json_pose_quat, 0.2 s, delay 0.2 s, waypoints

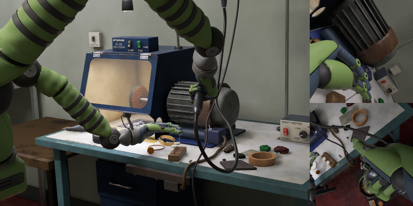R 572 -422 270, 4 85 -53, 64 -43 -64, 0, tips 73 113 91, 22 34 57, 5 35 55. L 860 -205 86, 45 -89 -6, -89 -45 3, 2, tips 14 -30 147, 22 -43 143, 6 -50 144. Camera -624 -1242 565, 78 60 -20, 60 -80 -4
{"right": {"position": [0.572, -0.422, 0.270], "rotation": [0.449, -0.826, -0.289, -0.180], "gripper": 0.000, "thumb": [0.073, 0.113, 0.091], "index": [0.022, 0.034, 0.057], "middle": [0.005, 0.035, 0.055]}, "left": {"position": [0.860, -0.205, 0.086], "rotation": [0.367, 0.627, -0.372, 0.578], "gripper": 0.002, "thumb": [0.014, -0.030, 0.147], "index": [0.022, -0.043, 0.143], "middle": [0.006, -0.050, 0.144]}}

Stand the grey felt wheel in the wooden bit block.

{"right": {"position": [0.573, -0.422, 0.270], "rotation": [0.445, -0.829, -0.288, -0.177], "thumb": [0.073, 0.112, 0.091], "index": [0.022, 0.042, 0.056], "middle": [0.005, 0.037, 0.053]}, "left": {"position": [0.860, -0.207, 0.077], "rotation": [0.374, 0.588, -0.422, 0.579], "gripper": 0.000, "thumb": [0.014, -0.033, 0.146], "index": [0.023, -0.044, 0.143], "middle": [0.006, -0.046, 0.142]}}
